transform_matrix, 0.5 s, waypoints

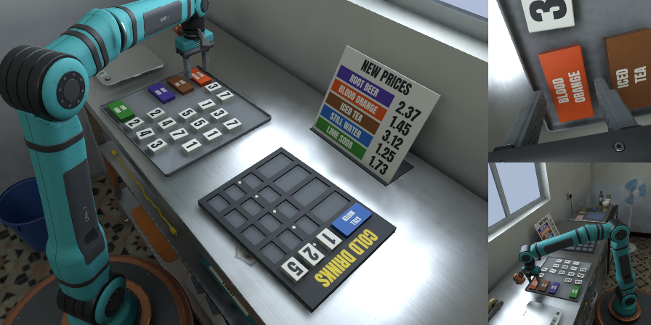R 648 296 37, 0 0 -100, -100 1 0, 55. Camera 32 -649 730, 46 54 -70, 76 -65 0
matrix: -0.009 -1.000 -0.004 0.648 -1.000 0.009 0.001 0.296 -0.001 0.004 -1.000 0.037; gripper: 0.055

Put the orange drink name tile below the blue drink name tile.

matrix: -0.015 -1.000 -0.007 0.648 -1.000 0.015 -0.002 0.296 0.002 0.007 -1.000 0.023
